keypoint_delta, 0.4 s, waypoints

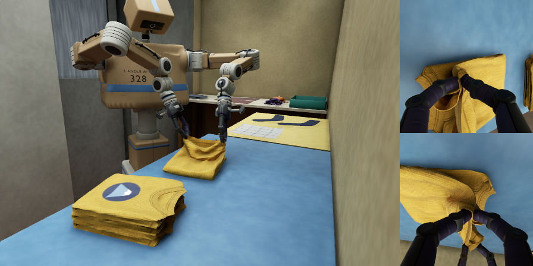R -55 269 962, 42 88 -22, 35 7 94, 0, tips 0 -1 144, 0 16 145. L 96 267 912, -6 85 -52, -30 -51 -80, 0, tips 0 0 144, 0 -16 144. Base. Camera 1169, 1 26 97, 100 -2 0

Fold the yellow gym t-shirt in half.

R510540519497500502495500494t500510495i500482493 L505534510502509511502507513t500474481i500540475 B499501500
